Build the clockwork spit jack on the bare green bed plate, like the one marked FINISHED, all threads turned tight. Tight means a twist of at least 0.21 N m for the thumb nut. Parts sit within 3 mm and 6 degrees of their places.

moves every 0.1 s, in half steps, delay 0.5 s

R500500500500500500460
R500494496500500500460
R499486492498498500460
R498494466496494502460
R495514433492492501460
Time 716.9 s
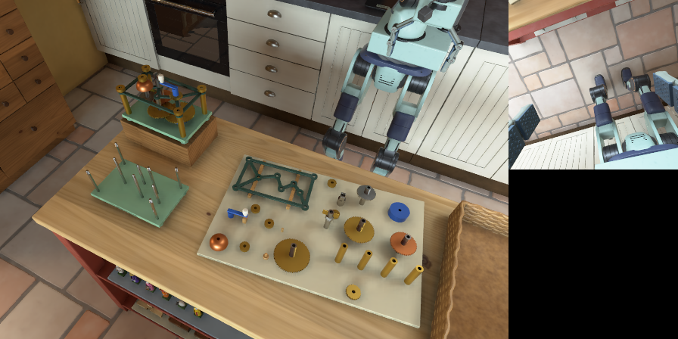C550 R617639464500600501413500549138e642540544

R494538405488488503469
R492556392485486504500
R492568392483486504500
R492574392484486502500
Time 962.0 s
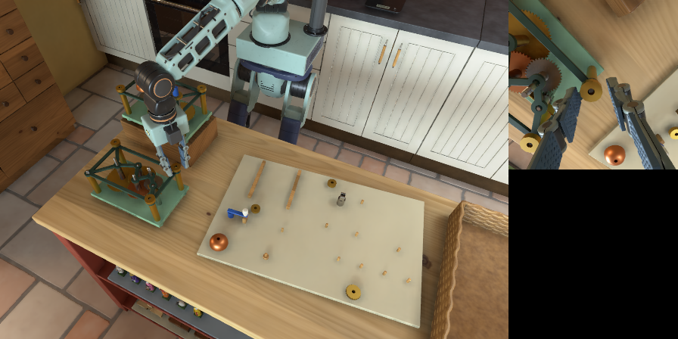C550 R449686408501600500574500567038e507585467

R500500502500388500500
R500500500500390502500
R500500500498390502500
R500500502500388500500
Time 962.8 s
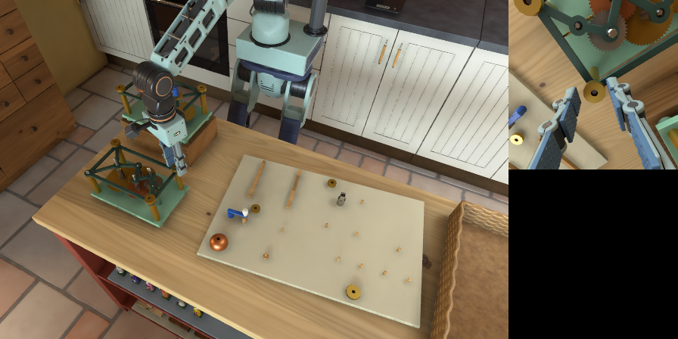C550 R449686408501600500422501563038e496579473

R500500500500388500500
R500500500498390500500
R500500500498386500500
R500500502500388500500
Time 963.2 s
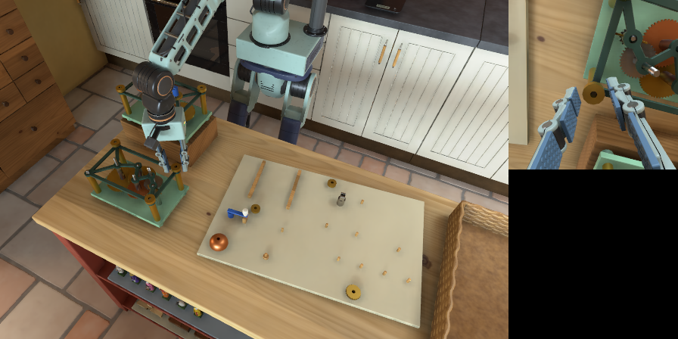C550 R449686408501600500402501481038e491578476

R500502500500390500500
R500502500500386500500
R498500500500396500500
R500500500500438500500
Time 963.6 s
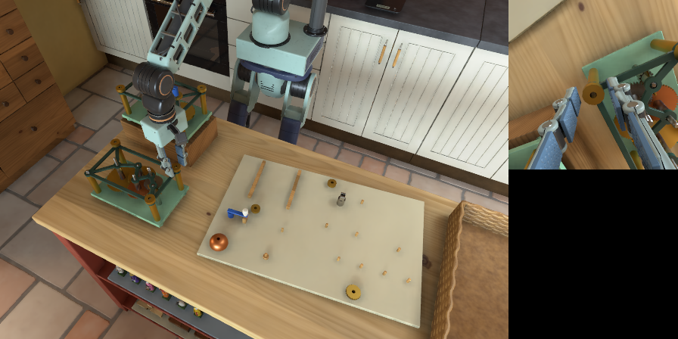C550 R449686408501600500449501414038e485578479

R500500500500478500500
hold
hold
R500500500498502500477
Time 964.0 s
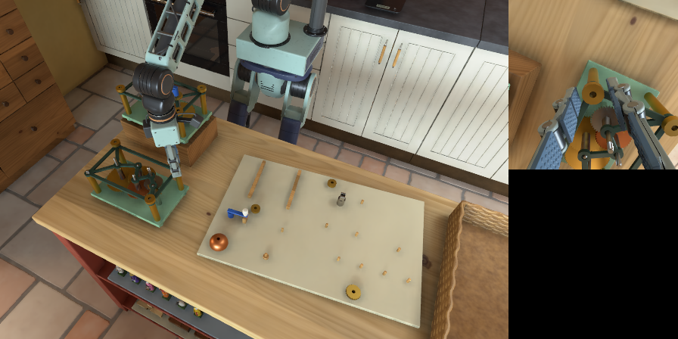C550 R449686408501600500534500406038e479578482

R500500500500512500500
R500500500500550500500e519496490
R500500500500588500500
R502500500500608500500
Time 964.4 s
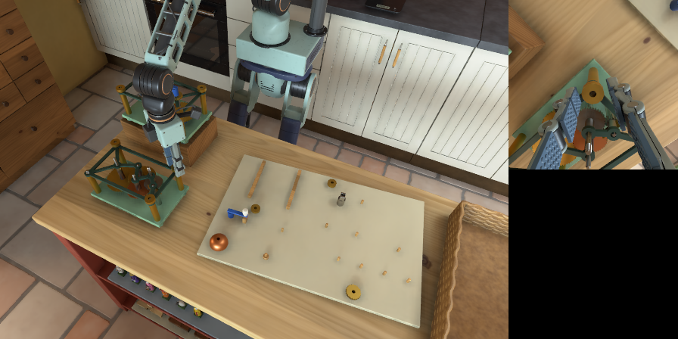C550 R449686408501600501558500419038e477579483

R502500500500612500500
R502500500500614500500
R502500498500614500500
R502500498502612500500
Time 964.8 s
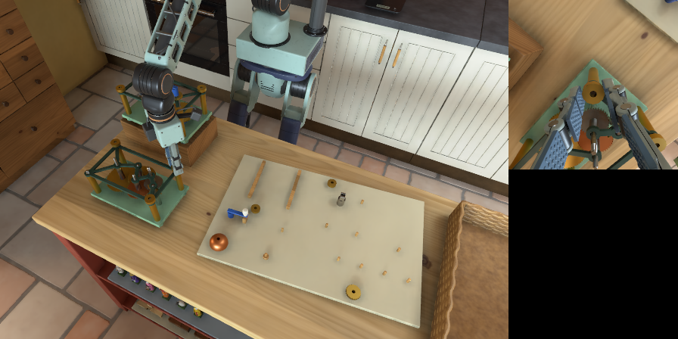C550 R449686408501600500535500406027e480578481

R502500498502614498500
R502500498500616498500
R502500498500614498500
R502500498500612498500e530508483
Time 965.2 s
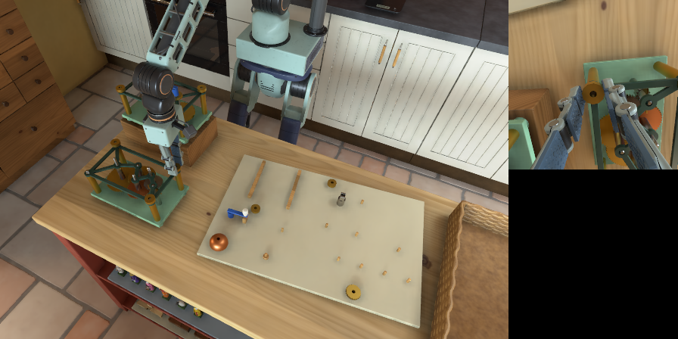C550 R449686408501600500452500412027e485577479

R502500498500614498500
R502500498500614498500
R504500498500612498500
R504500498500612498500
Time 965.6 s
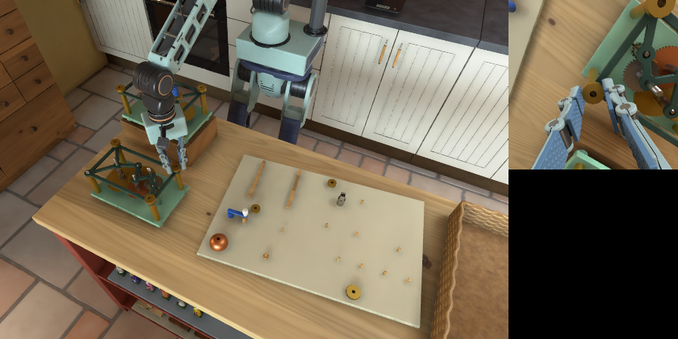C550 R449686408501600500402501481027e491578476

R504500498500612498500
R504500498500614498500
R504500498500614498500
R504500498500614498500
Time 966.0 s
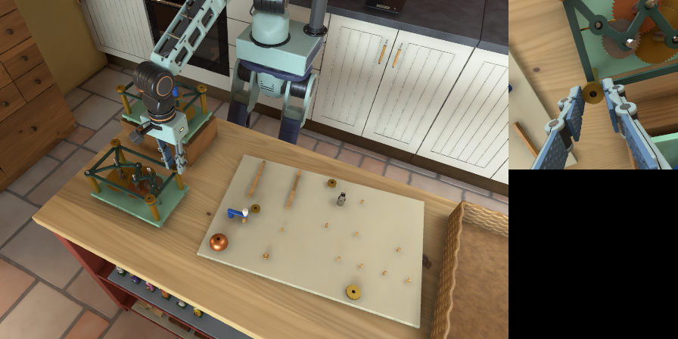C550 R448686408501600500416501555027e496579473

R504500498500612498500e526518485
R504500498500614498500
R504500498502614498500
R504500498502612498500
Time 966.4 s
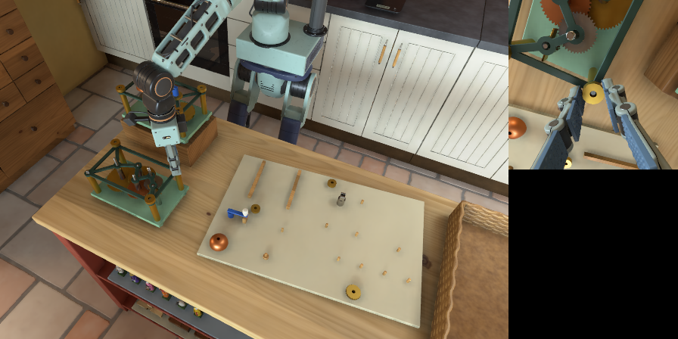C550 R448686408501600500499500600027e502582470

R506500499502606498500
R506500499500566498500
R504500500500524498511
R504500502500496498500
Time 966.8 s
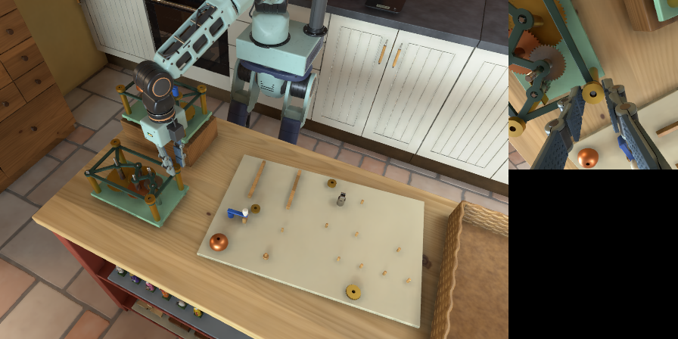C550 R448686408501600500568500573027e506585467

R504500502502480498500
R500500502500448500500
R498502502500418500500
R498500502500404500500e487490507
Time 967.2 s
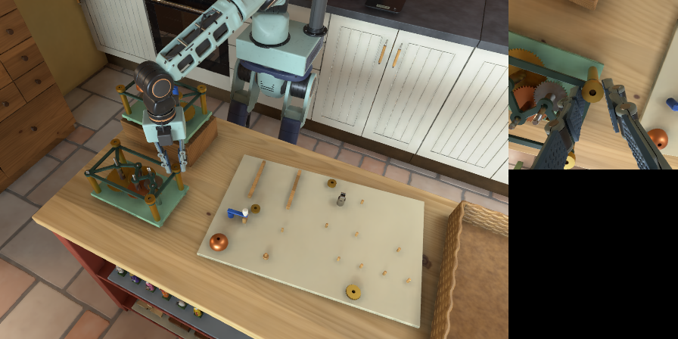C550 R448686408500600500599500512027e509588465

R498500500498404500500
R500500500498404500500
R500500502500404502500
R500498500500402502500
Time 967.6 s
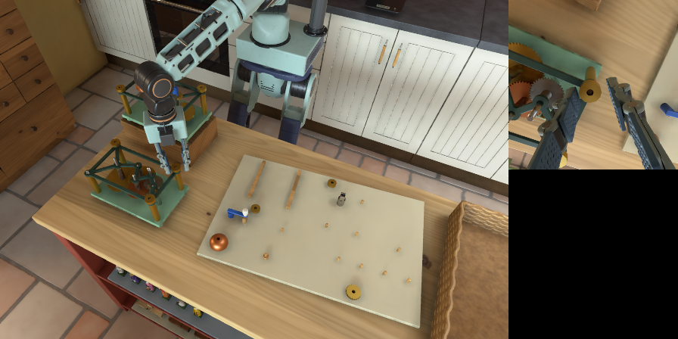C550 R449686408501600500592499539039e507586466

R500500500500410500500
R498500500498444500500
R498500500500482500477
R502500500500500500500
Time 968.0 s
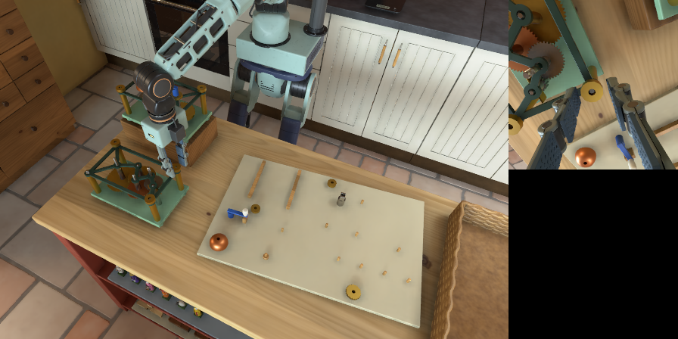C550 R449686408502600500551499586039e505584468

R500500500500512500500
R500500498500546498500
R502500498500574498500
R502500498500554500500
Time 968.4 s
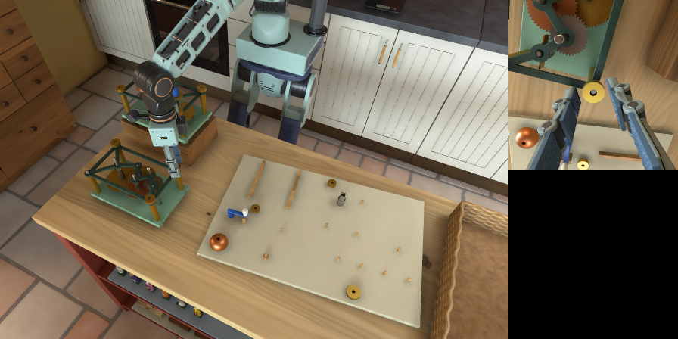C550 R449686408501600500490500600038e501581470

R502500498500520500500
hold
hold
R500500500500504500511
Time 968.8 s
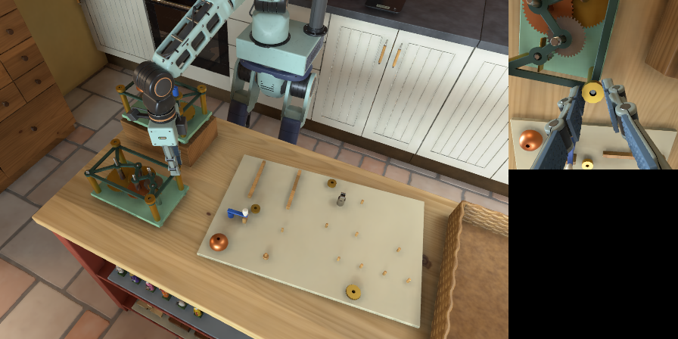C550 R449686408502600500514500599026e502583469

hold
hold
R500500500
R500496500
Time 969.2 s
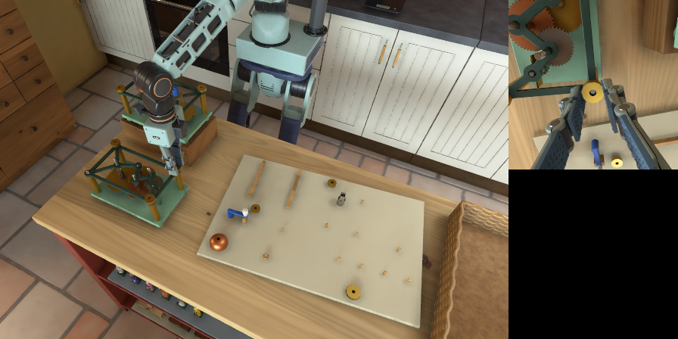C550 R449686408501600500528499596025e503583469

R500480500
R502460498500496500529
R512456485498482502500e511486507
R524464468494464501500e511490505
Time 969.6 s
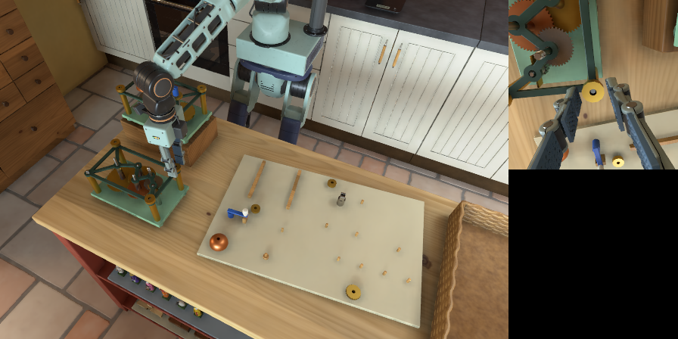C550 R449686408501600500530499596036e503583469

R538484448492442503500
R547502435491424505500
R554518427489418507500
R552528427489418509500
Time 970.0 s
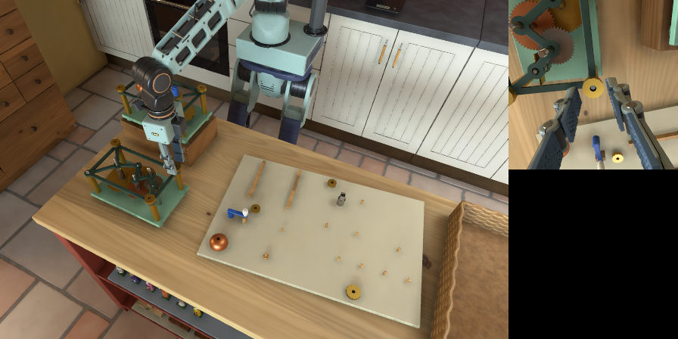C550 R449682408501600500529500596036e503581470

R552536427489416511500
R552544425489418513500
R552552427488420515500
R552558429488420517500
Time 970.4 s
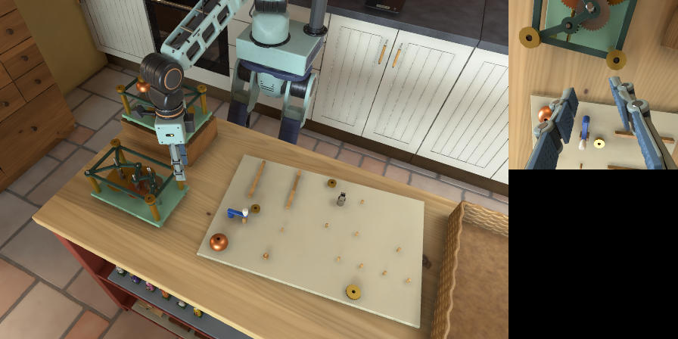C550 R458678395500600494479506598058e505582469

R547568435490428515500
R540572444493440513500
R524558466495464510500
R510536485496484504500
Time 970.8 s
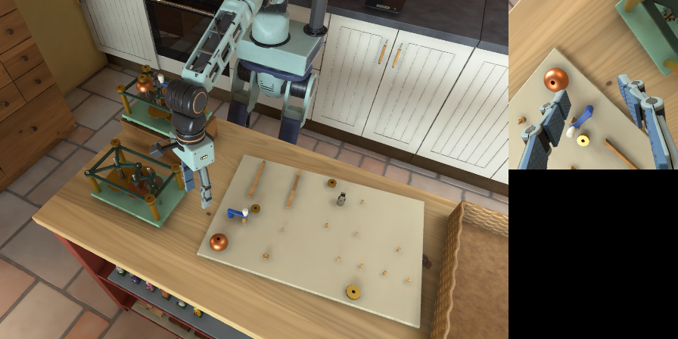C550 R470687379498599485424508565065e506590464

R502514496
R498506500498500500500
hold
hold
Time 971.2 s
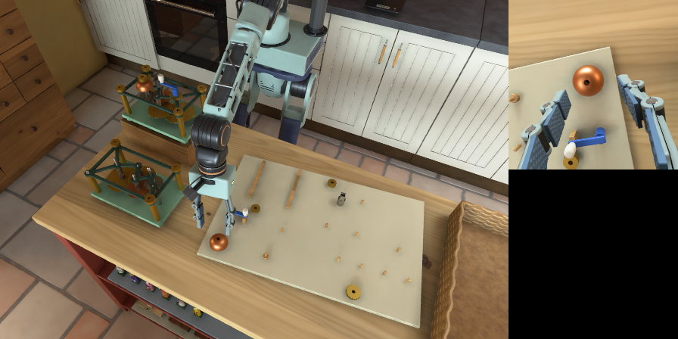C550 R479700366497598479403502523065e507600460

R500510502
R500524502
R500530500
R500528500
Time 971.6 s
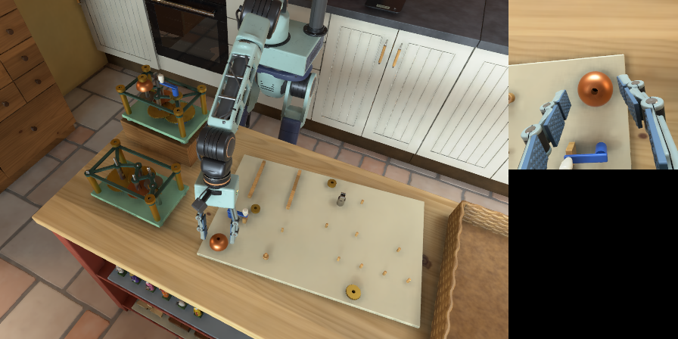C550 R480705365497597477401501516065e506603459

R500518500
hold
hold
R500498500500500500460
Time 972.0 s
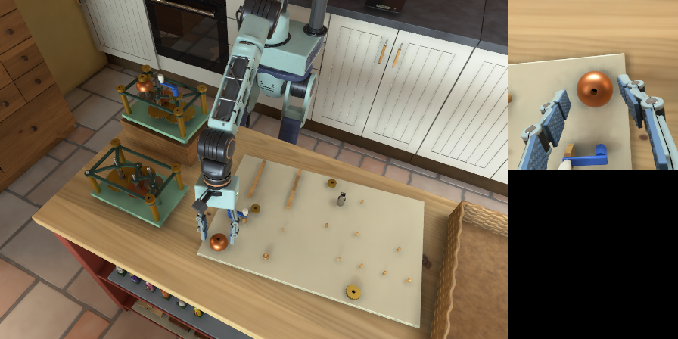C550 R480707365497597477401501516065e506604459

R500500500500500500460
R500500500500500500460
R500500500500500500460
R500500500500500500490
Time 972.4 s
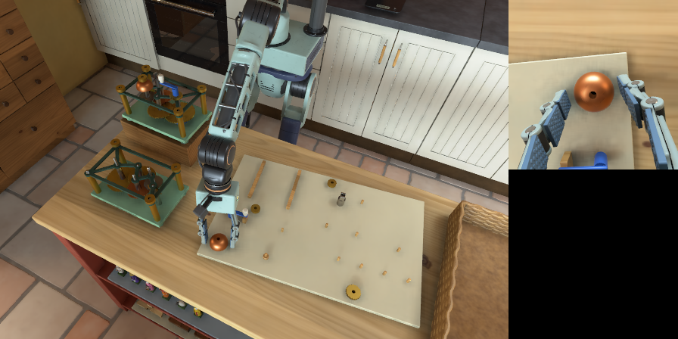C550 R480711365497597477401501516065e506607458

R500500500500500500490
R500500500500500500490
hold
hold
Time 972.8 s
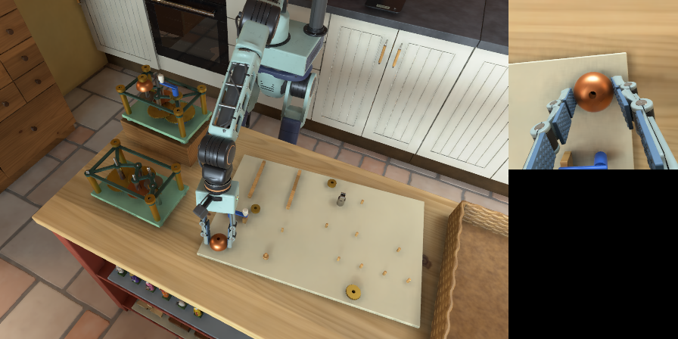C550 R480711365497597477401501516051e506607458

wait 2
R500476500
R496452504
R482434516500504500500
R464430530500510500500e502438522
R443426546500516500500
R429428559502520498500
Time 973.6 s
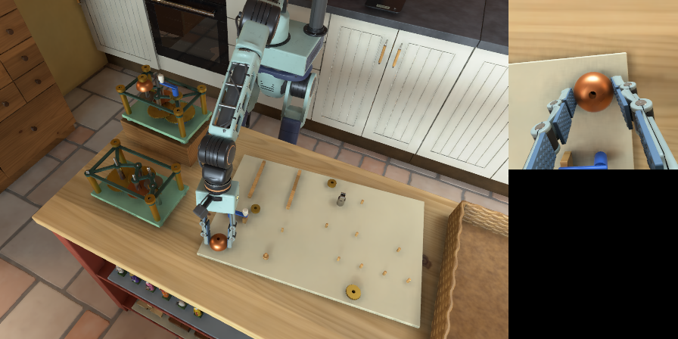C550 R480711365497597477401501516050e506607458

R421430564502522498500
R421436564502522500500
R418440566502524500500
R416442569502524500500
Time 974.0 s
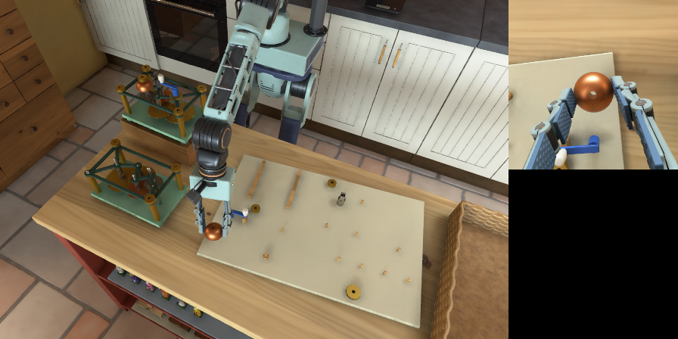C550 R474696369495597476402501521050e506592463

R414450571500524500500
R414458571500524500500
R423478560502522498500
R441500546502518500500
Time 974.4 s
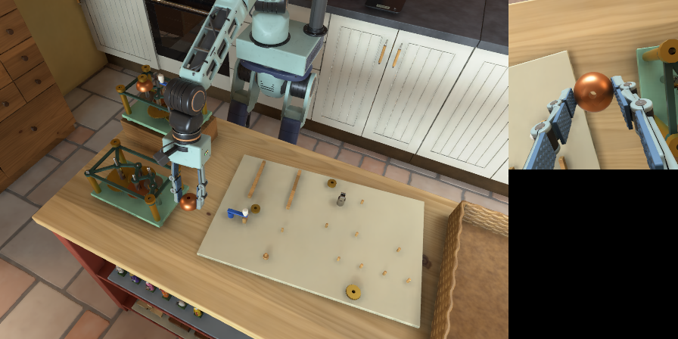C550 R457682383492597477407501537050e501578472

R467514527
R489514511500504500500
R498508502
hold
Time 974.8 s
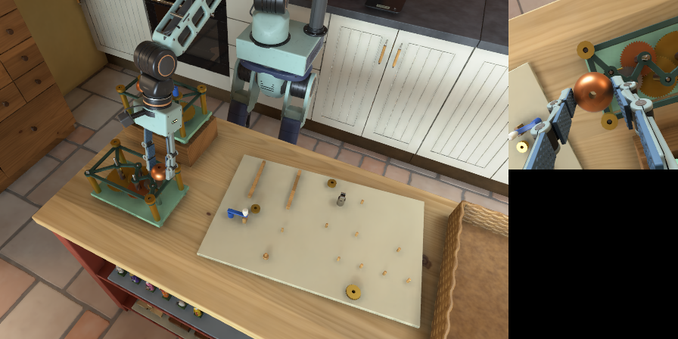C550 R439671399488597479416502554050e496571479

hold
hold
R498506500502498502500e507506493
R498512500
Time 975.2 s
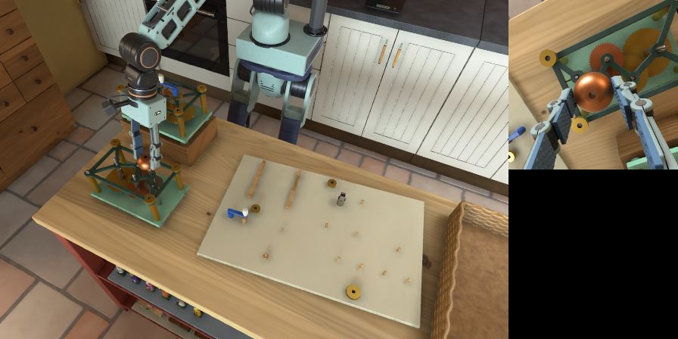C550 R432674404487597480420502559050e494572480

R500514500
R498514500502500500500
R498514500
R500512500
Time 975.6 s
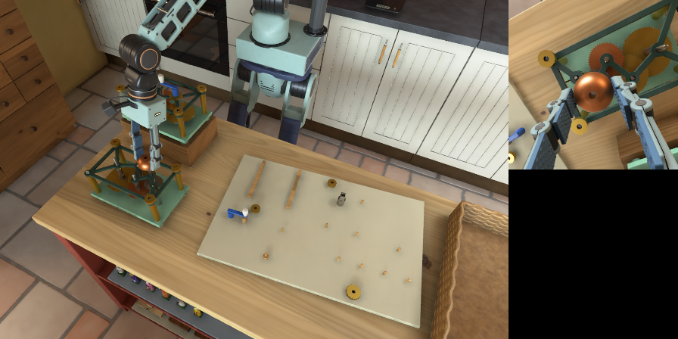C550 R432674404487597481419501559050e495572479

hold
hold
hold
R500522500
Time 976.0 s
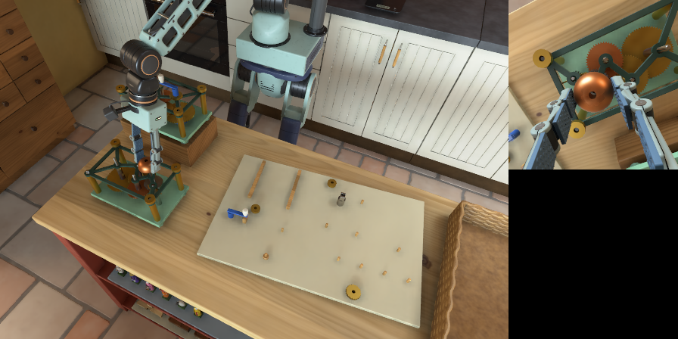C550 R432677404487598482419500559050e495573478

R500544500
R498542500
R500522500
R500508500
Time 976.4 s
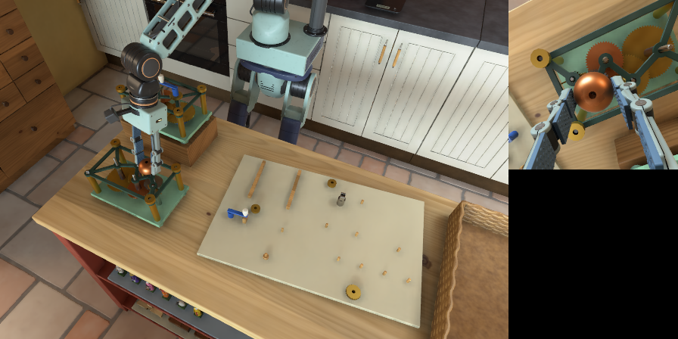C550 R432678404487597482419500559050e494574478

R500504500
hold
hold
R500504500500500500511
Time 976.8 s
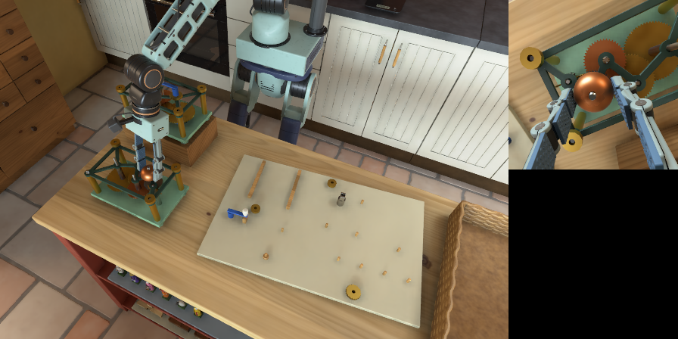C550 R432686404487598482419500559050e493577476

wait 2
R500500500
R500486500
R500466500
R510450499
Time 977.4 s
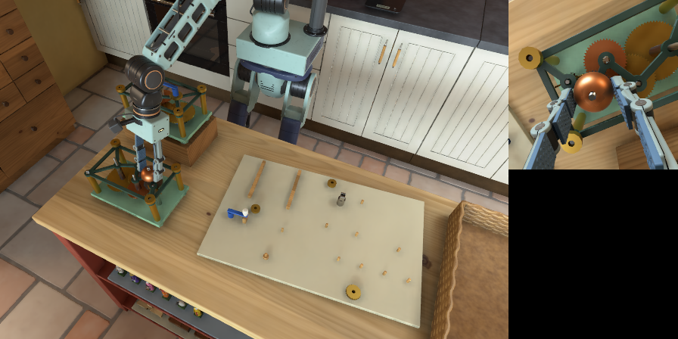C550 R432686404486597482419500559050e493577476

R523442496502498498500
R551454494504496496481
R584474487508492497500
R611496482510490497500
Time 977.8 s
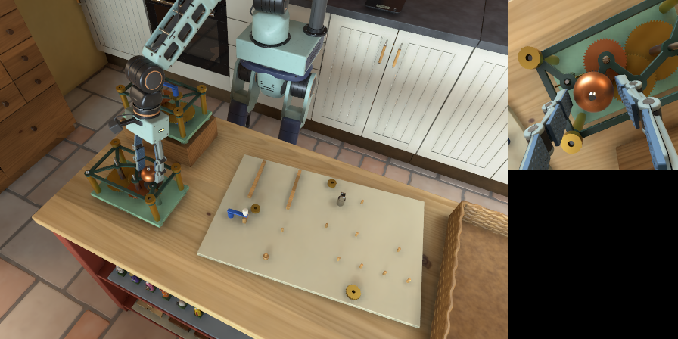C550 R432685404486597482419500559061e494576476

R619510479511488495500
R615520480511488495500
R613528480511490495500e548514481
R617536479509490493500e549522477
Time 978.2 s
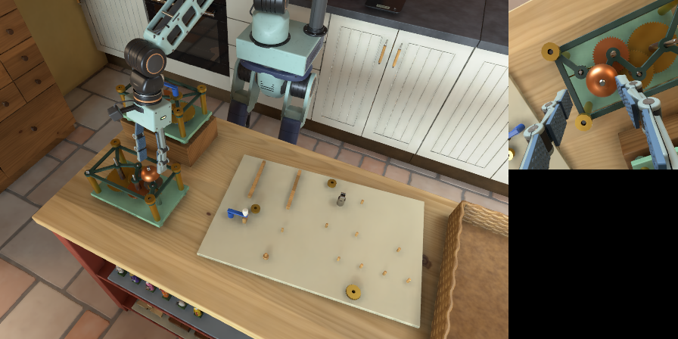C550 R437675403488598483418500557061e497572479

R611542480509488493500e541526478
R604552483509490495500
R601560481507490495500
R593568482507490495500
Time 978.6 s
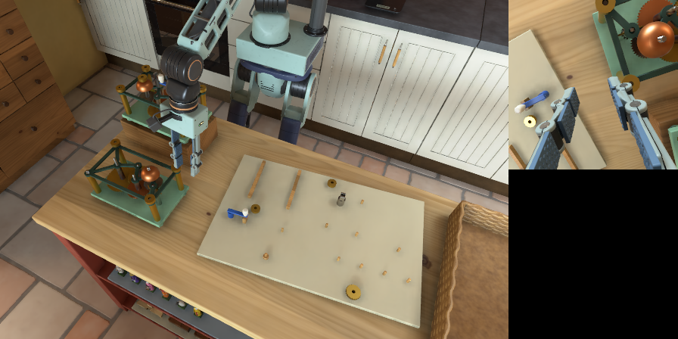C550 R465676398492599490413498549042e511572476

R576580486507492495500
R551574492
R527556495500498498500
R508530499
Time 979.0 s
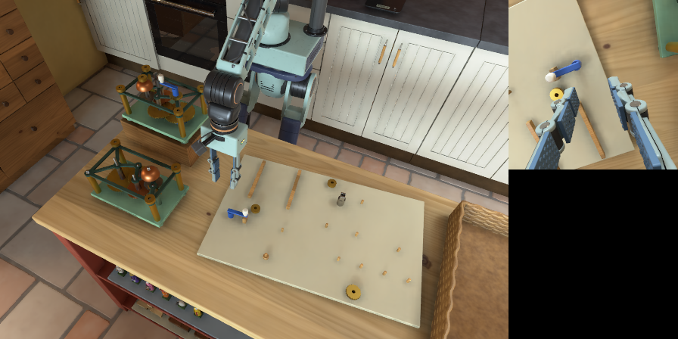C550 R487685394496600496410498543042e518577472

R500512500
hold
hold
hold
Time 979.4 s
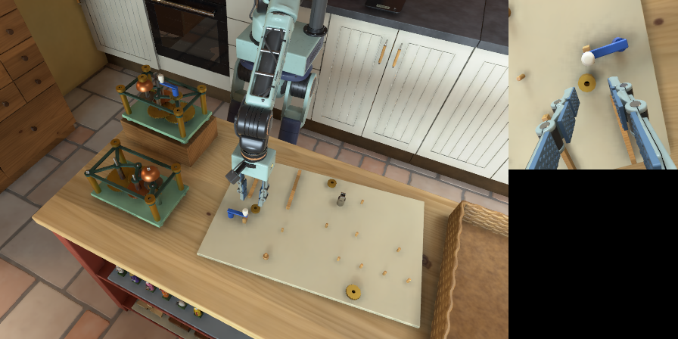C550 R504703391500600501407499538042e523589464

hold
R500510498
R500522498500498498500
R500528498
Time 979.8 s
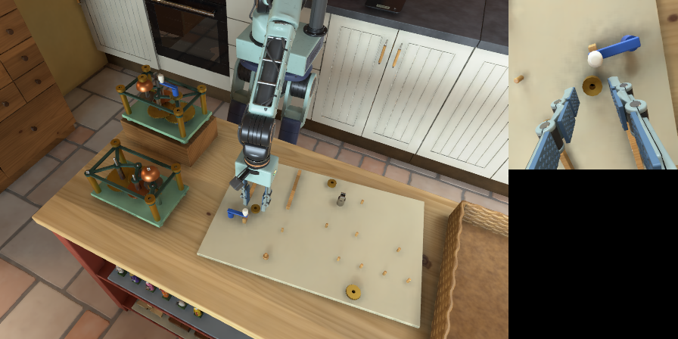C550 R505705391500600500407500537042e523589464

R500524498
R502516500
hold
hold
R500498500500500500460
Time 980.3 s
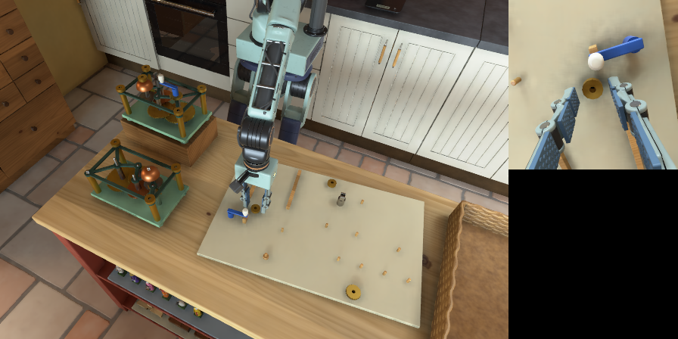C550 R504709391501600501407501537042e522592463

R500500500500500500460
R500500498500500500460
hold
hold
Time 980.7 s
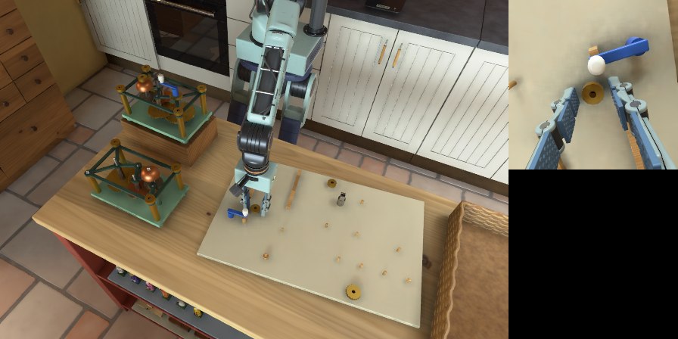C550 R505711391501600501407501537042e522593462

hold
hold
hold
R500478502
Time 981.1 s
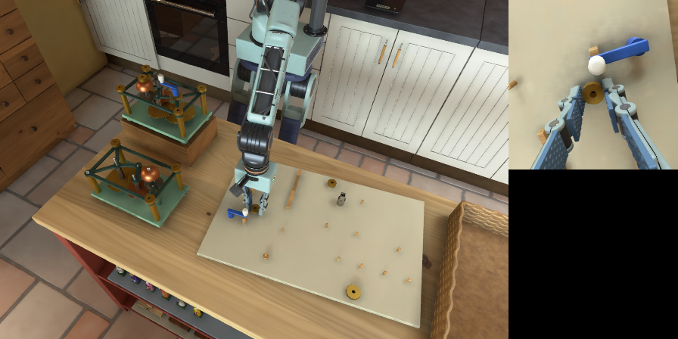C550 R505711390501600501407501537026e522593462

R498452502500498500500
R486426502500486500500
R467410506500472500500
R443412510500450500500
R420424513502428500500
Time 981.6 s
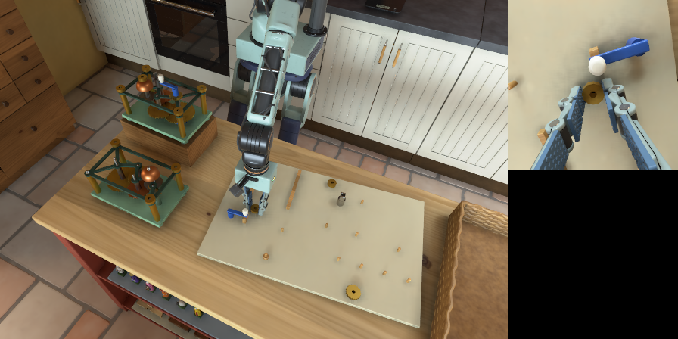C550 R505711390501600501407501537026e522593462

R408438514502418500500
R406448516500416500500e444480518
R410458516500416500500e446488516
R410466514500416502500
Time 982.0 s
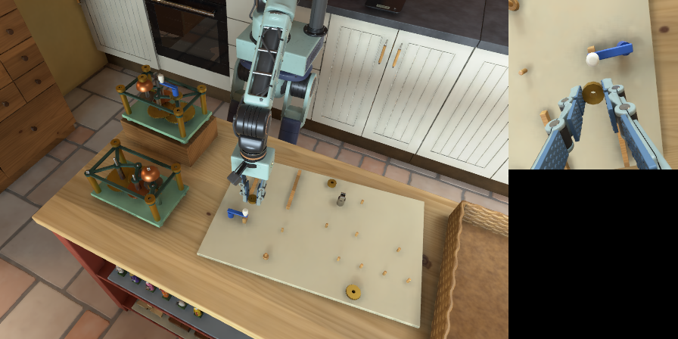C550 R501697391501600500404501526026e520584467

R408472514500414502500
R410474516502416500500
R408478514500416500500
R408482514500414500500
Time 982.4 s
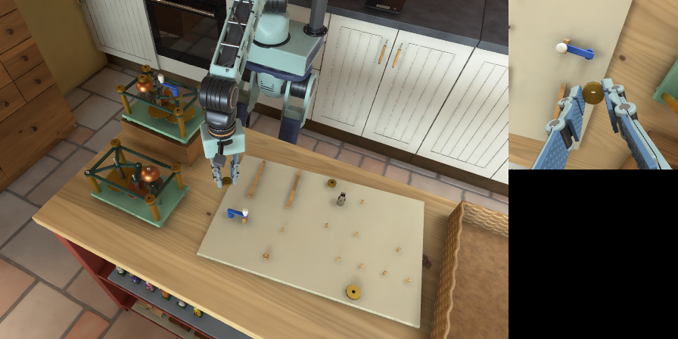C550 R480681395501600500408501461026e504577473

R408486516500414500500
R412490514500418502500
R416500513500422502500
R424508512500430500500
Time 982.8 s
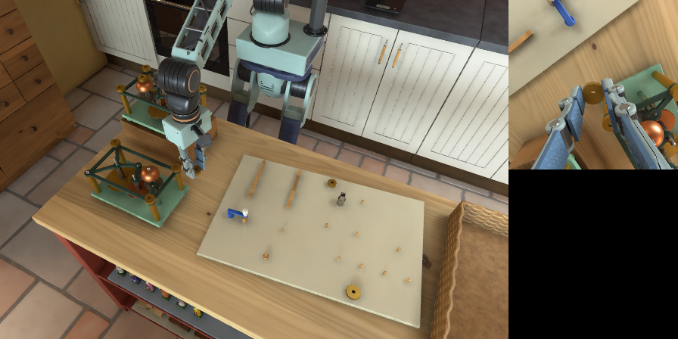C550 R463675398501600501444501417026e494577475

R451512509500454500500
R480512502500480500500
R498506500
hold
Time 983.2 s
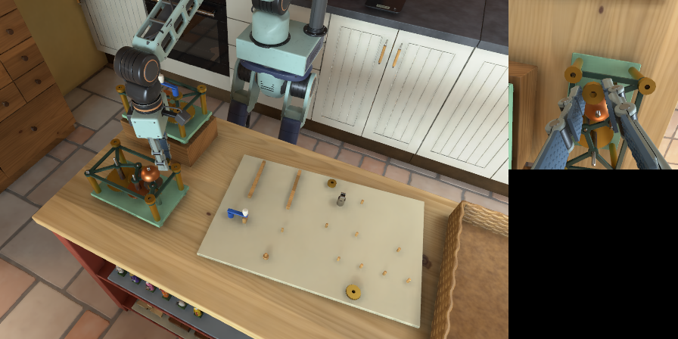C550 R440672402500600501512501401026e478584478

hold
R502506498500500502500
R502512498
R502514498
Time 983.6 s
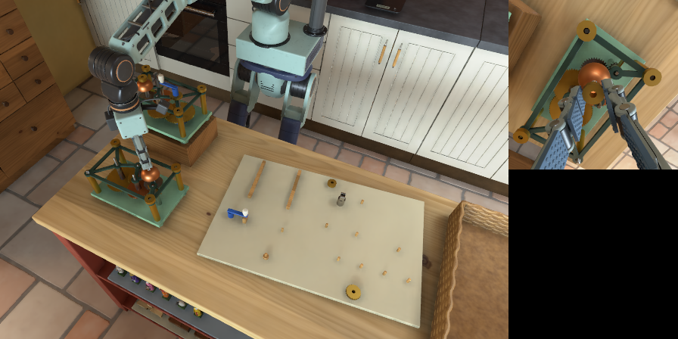C550 R431674403501600501540500408026e473588478

R502516500
R500514500
R500510500
R500506500
